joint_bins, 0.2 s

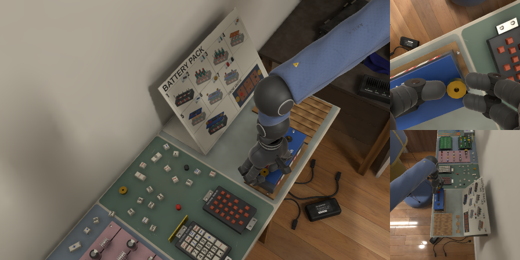R joints 100 45 -116 128 -71 -6 94, 572 -214 94, 1 0 -100, 22 98 0, 23, tips 0 -23 159, 15 22 160, -15 22 160. Torso joints 755. Base. Camera 263 183 1092, 47 -28 -83, -62 -78 -9

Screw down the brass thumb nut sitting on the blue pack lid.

132 127 125 128 131 131 54 38 128 128 128 128 128 128 128 128 128 125 128 128 128
